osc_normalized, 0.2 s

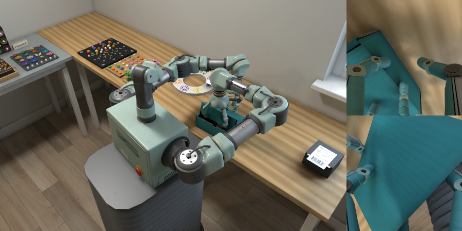R 437 18 104, 11 2 -99, -98 -16 -11, 110, tips 0 -65 147, 54 31 147, -54 31 147. L 563 63 70, -17 -3 -98, 97 16 -17, 55, tips 0 35 146, 31 -18 146, -30 -18 146. Base. Camera -368 -667 1032, 46 59 -66, 78 -63 -3

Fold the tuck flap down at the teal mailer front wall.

[-0.016, -0.006, -0.030, 0.007, 0.002, 0.003, -0.35, 0.000, 0.000, 0.000, 0.000, 0.000, 0.000, 0.000, 0.000, 0.000, 0.000, 0.000, 0.000, 0.000, 0.000, 0.000, 0.18, 0.000, 0.000, 0.000, 0.000, 0.000, 0.000, -0.003, 0.006, 0.004, 0.000, 0.000, 0.000]
